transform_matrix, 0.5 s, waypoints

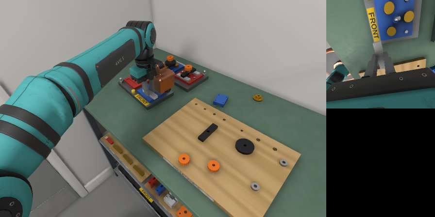R 633 417 101, 0 -1 -100, 100 10 0, 18. Camera 359 -126 560, 38 63 -68, 81 -58 -8
matrix: -0.097 0.995 -0.003 0.633 0.995 0.097 -0.007 0.417 -0.006 -0.004 -1.000 0.101; gripper: 0.018

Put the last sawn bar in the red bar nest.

matrix: -0.069 0.998 -0.001 0.641 0.998 0.069 -0.005 0.574 -0.005 -0.001 -1.000 0.086; gripper: 0.000
